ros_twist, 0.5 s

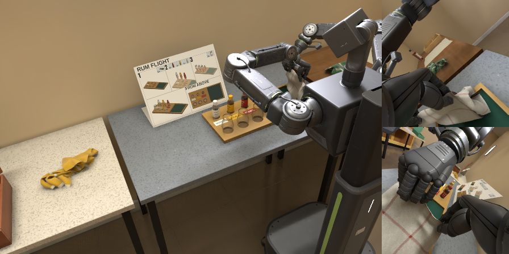R 516 -128 140, -4 14 -99, 0 99 14, 0, tips 12 27 106, 18 39 104, 3 41 105, -11 38 102, -23 39 92. L 416 -128 139, 1 -6 -100, 0 100 -6, 0, tips 12 -29 105, 17 -41 105, 3 -41 105, -11 -39 103, -24 -40 91. Base. Camera -605 841 991, 72 -27 -64, -42 -90 -9

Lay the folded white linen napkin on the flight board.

right_twist: {linear: {x: -0.001, y: 0.109, z: -0.076}, angular: {x: 0.08, y: 0.00, z: 0.00}}
right_gripper: {position: 0.000}
right_thumb: {thumb_x: 0.000, thumb_y: 0.000, thumb_z: 0.000}
right_index: {index_x: 0.000, index_y: 0.000, index_z: 0.000}
right_middle: {middle_x: 0.000, middle_y: 0.000, middle_z: 0.000}
right_ring: {ring_x: 0.000, ring_y: 0.000, ring_z: 0.000}
right_little: {little_x: 0.000, little_y: 0.000, little_z: 0.000}
left_twist: {linear: {x: 0.001, y: 0.108, z: -0.076}, angular: {x: 0.10, y: 0.00, z: 0.00}}
left_gripper: {position: 0.000}
left_thumb: {thumb_x: 0.000, thumb_y: 0.000, thumb_z: 0.000}
left_index: {index_x: 0.000, index_y: 0.000, index_z: 0.000}
left_middle: {middle_x: 0.000, middle_y: 0.000, middle_z: 0.000}
left_ring: {ring_x: 0.000, ring_y: 0.000, ring_z: 0.000}
left_little: {little_x: 0.000, little_y: 0.000, little_z: 0.000}
cmd_vel: {linear: {x: 0.000, y: 0.000}, angular: {z: 0.000}}
